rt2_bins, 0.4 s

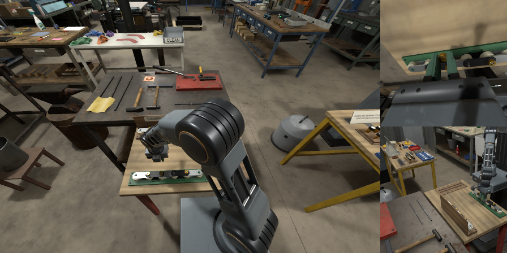R 367 296 106, 11 0 -99, 1 -100 0, 16. Base. Camera 18 163 724, 66 -3 -75, -5 -100 0

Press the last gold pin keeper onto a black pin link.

0 81 83 117 128 128 128 232 128 128 128
